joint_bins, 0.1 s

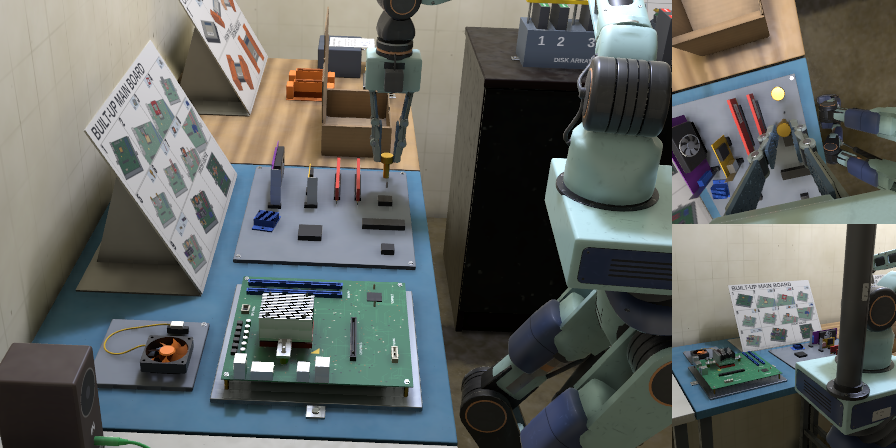R joints -84 -65 -97 117 -70 73 -78, 366 -264 84, 0 0 -100, -100 -8 0, 23. Torso joints 338. Base. Camera 344 1208 727, 7 -88 -48, -100 -9 3

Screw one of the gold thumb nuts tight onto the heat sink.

124 131 133 133 131 129 127 35 128 128 128 128
